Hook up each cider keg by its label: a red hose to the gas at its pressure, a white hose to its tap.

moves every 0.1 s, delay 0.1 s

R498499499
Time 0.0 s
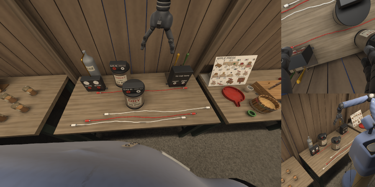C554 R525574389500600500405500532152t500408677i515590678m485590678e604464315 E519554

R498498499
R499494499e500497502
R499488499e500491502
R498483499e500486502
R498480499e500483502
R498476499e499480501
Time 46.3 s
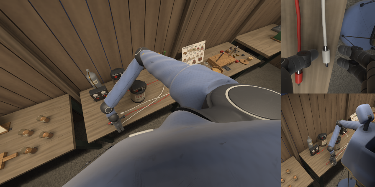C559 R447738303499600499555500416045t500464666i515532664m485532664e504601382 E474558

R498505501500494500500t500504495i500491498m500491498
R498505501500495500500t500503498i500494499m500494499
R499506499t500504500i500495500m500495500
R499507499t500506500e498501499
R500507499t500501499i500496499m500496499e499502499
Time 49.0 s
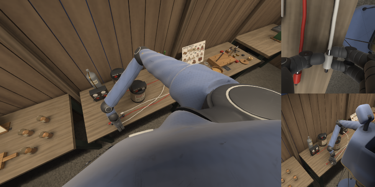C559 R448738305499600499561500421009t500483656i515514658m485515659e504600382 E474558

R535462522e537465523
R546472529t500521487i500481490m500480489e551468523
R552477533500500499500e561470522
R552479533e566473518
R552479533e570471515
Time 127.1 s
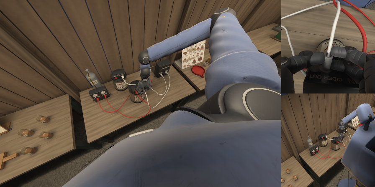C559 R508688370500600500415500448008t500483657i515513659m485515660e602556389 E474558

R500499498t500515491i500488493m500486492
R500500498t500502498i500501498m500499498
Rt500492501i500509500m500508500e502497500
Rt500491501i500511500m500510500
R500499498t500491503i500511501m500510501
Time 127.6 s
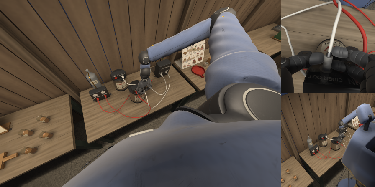C559 R508688370500600499415500448016t500480657i515518659m485518659e602555390 E474558

Rt500496501i500505501m500505501
Rt500499500i500501500m500501500
R500497498i500499500m500499500
R501489496t500501500
R502479493
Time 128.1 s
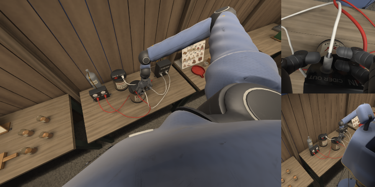C559 R508687370500600499415500448028t500474658i515525660m485525660e602554389 E474558

R506465488500503500500
R510457489500507500500
R513462510500515500500e524479488
R514475535500522499500
R515487552500525499500
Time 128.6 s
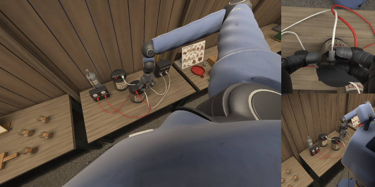C559 R513671371500600500408500461027t500474659i515525660m485524660e610547387 E474558

R514496557500525500500
R513507556501525500500
R512518552502525500500e505508497
R511531547502525499500e497513502
R510539543502525499500e494519503
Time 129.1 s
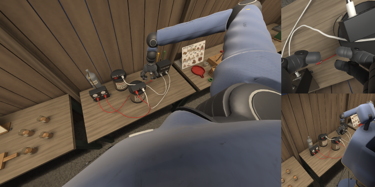C559 R520676403500600500401500511027t500474659i515525660m485524660e616548383 E474558

R510543539502524500500e492522504
R511544539502524500500e491524504
R512543540502524500500e488525505
R512541542502525500500e487523505
R512541543502525500500e484525506
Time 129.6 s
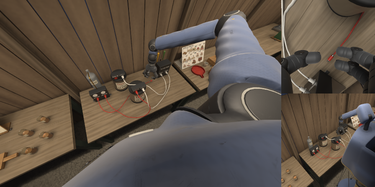C559 R526700425501600500415501553027t500474659i515525660m485524660e610559385 E474558

R511539544502524499500e480526507
R510536541502523499500e478526507
R508532537503521500500e478524507
R507524528503516500500e484520504
R504516518502510500500
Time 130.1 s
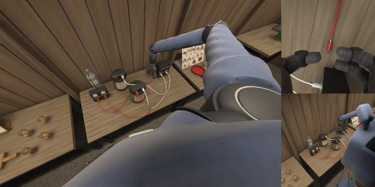C559 R532717445503600501442501582027t500474659i515525660m485524660e601570388 E474558

R502507508502505500500
hold
hold
hold
hold
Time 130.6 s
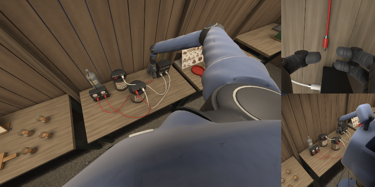C559 R533719448503600502446499584027t500474659i515525660m485524660e600572388 E474558

hold
R498508496499500500500
R497518493
R496532491499501501500
R496540491e485526500
R497540492e483525500
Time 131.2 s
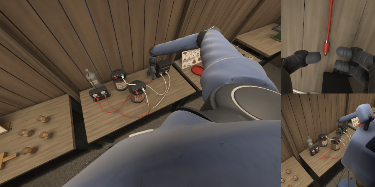C559 R531727446502600501446501584027t500474659i515525660m485524660e597576389 E474558

R498531496500500501500e485521500
R500521498
R500513498
R499505498
hold
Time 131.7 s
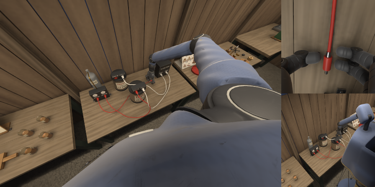C559 R531743445501600500447501585027t500475658i515524659m485524660e592585388 E474558

Ri500500501
hold
Rt500503501i500497501m500497501
Rt500504501i500496501m500496501
Ri500496501m500496501
Rt500504500i500495500m500495500
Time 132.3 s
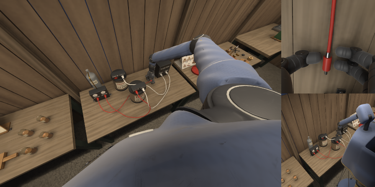C559 R531743445501600500447500585022t500477658i515522660m485521660e592586389 E474558

Ri500495500m500495500
Rt500503500m500495500
Rt500503501i500496501m500496501
Rt500498501i500496501m500501501
Ri500496500
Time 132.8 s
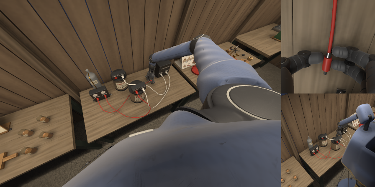C559 R531743445501600500447500585014t500480658i515516659m485517660e592586389 E474558

Ri500495500
hold
Ri500496501
Ri500499501
Rt500509496i500494497m500494497
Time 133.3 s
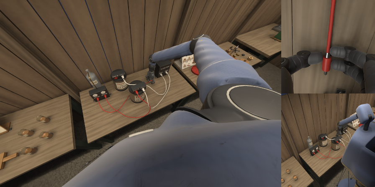C559 R530743445501600500447500585013t500479658i515512660m485517660e592586389 E474558

Rt500518491i500488493m500486494
Rt500524486i500482489m500481490
hold
hold
R502491497t500521487i500482490
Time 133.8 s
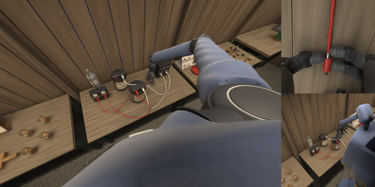C559 R530743445501600501447500585008t500483657i515512659m485516659e592586388 E474558

R501480497m500481490
R495464496i500481490
R488453492e508476503
R477450486e503476504
R467453479e497480505
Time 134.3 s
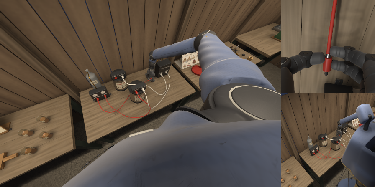C559 R528728442501600501447500585008t500483657i515511660m485516659e597575388 E474558

R461456475e490484507
R461458475499499499500
R460457475499491500500
R461457475499483500500
R462456474499477500500e481478509
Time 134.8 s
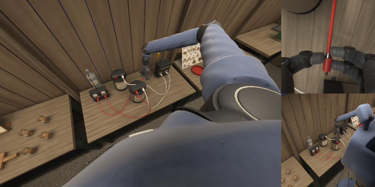C559 R508706430501600501440500580008t500483657i515511660m485516659e594566391 E474558

R462456473499475500500e480475509
R461460471499474500500
R459464469499474500500
R457469467499474500500
R455473464499475500500e465486509
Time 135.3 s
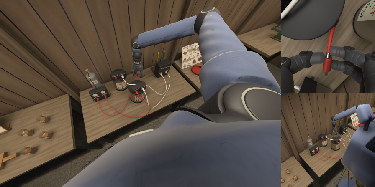C559 R490687417501600501413500549008t500483657i515511660m485515659e585556395 E474558

R451478464499475500500t500522486i500480487m500480489e459487509
R448481467499475500500e455490508
R447486469499474500500e452493507
R446489472499474500500e450496506
R446493473499474500500e448497504
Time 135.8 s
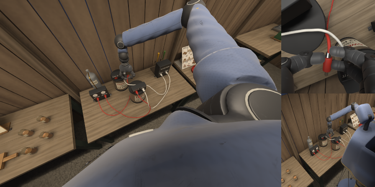C559 R465677401501600501400501504008t500483657i515511661m485516660e564550399 E474558

R448499475499475501500
R460515487499480501500
R475531499499486501500
R488531506500492501500e483518499
R495523506500496501500
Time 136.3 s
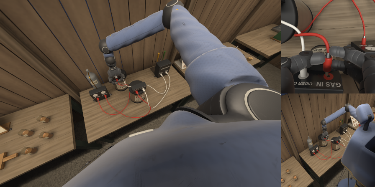C559 R443682393501600499406500465008t500484657i515511661m485516660e541553400 E474558

R499511503
hold
R500498498501500500500
R499499498
hold
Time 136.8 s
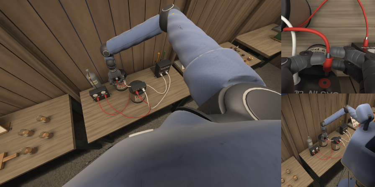C559 R441688394500600499408500461007t500484657i515511661m485516660e538555399 E474558

R499499500
R499498502500502500500
R499498504
R498498505501502501500
R497498505501502501500
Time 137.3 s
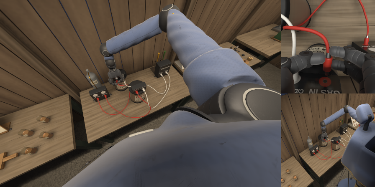C559 R441688396500600499407500462007t500484657i515511661m485516660e538555399 E474558

R497498505
R497499506500501500500
R497499506
R497499505
R497498504
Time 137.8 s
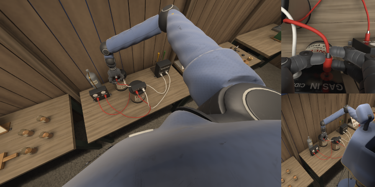C559 R440688399500600499407500464007t500484657i515511661m485516660e538556399 E474558

R497499505
R495499512
R493499517
R495499509
R499499502
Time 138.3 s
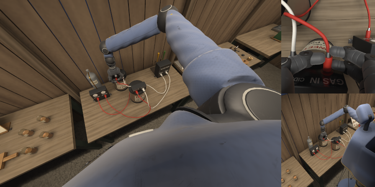C559 R438688403500600499407500464008t500484657i515511661m485516660e535556400 E474558

R501499498
hold
R501499498
hold
Rt500521487
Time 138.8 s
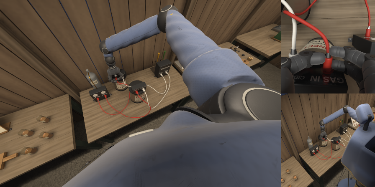C559 R438688403500600500407500464008t500484657i515511660m485516660e536556399 E474558

R501500498t500515492i500488492m500486492
Rt500501498i500502497m500498497
Rt500492502i500512499m500507499
R501500498t500490503i500513500m500508500
R501500498t500490503i500512501m500508500
R500499499501500500500t500495501i500505501m500504501
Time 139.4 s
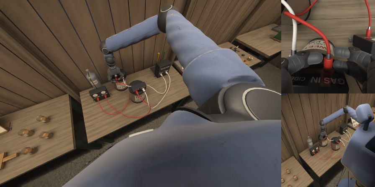C559 R439688403500600500407500464025t500476659i515523660m485524660e537556399 E474558

R500499499i500501500m500501500
R501498498m500499500
R502490495e500493501
R504479492
R505464485
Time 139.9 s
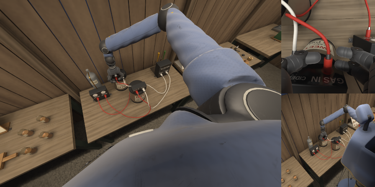C559 R439685402500600500407500464029t500474659i515525660m485525660e537554399 E474558

R507454478t500501500
R510452466
R514456458e512473499
R514462455e507462498
R514467457e505462497
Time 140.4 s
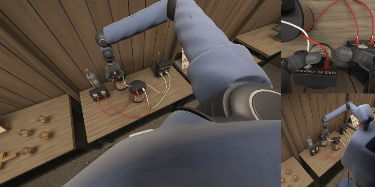C559 R445662385499600501407500464028t500474659i515525660m485524660e545537399 E474558

R511476466
R508485477
R503491488
R501497495499500499500
R499499498
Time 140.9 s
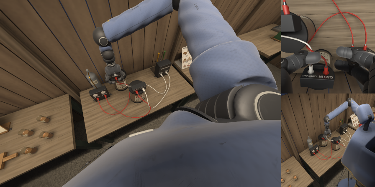C559 R449655375499600501407500464028t500474659i515525660m485524660e547531399 E474558

hold
hold
hold
hold
hold
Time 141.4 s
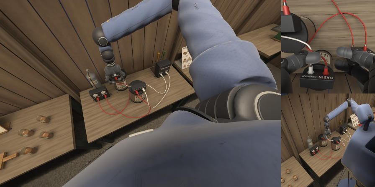C559 R449655375500600500407500464028t500474659i515525660m485524660e546531399 E474558

hold
hold
hold
R500498498
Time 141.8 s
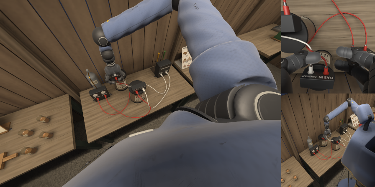C559 R449655375500600500407500464028t500474659i515525660m485524660e546531398 E474558

hold
hold
hold
hold
hold
R499499498
done
